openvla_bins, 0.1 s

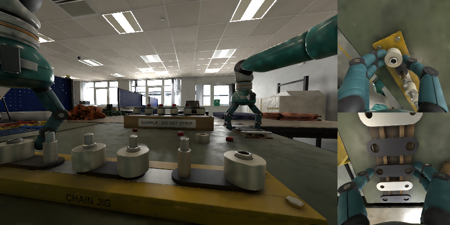R 307 56 496, 1 100 4, -99 0 14, 88, tips 0 -54 146, 12 51 147, -12 51 147. L -230 48 179, 0 100 5, 60 -4 80, 33, tips 0 26 146, 12 -24 147, -12 -24 147. Base. Camera 101, 0 -100 -5

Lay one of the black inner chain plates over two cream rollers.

128 128 128 128 128 128 175 128 128 128 128 128 128 128 128 128 128 125 128 128 128 128 81 128 130 128 128 126 128 128 126 128 128 128 128
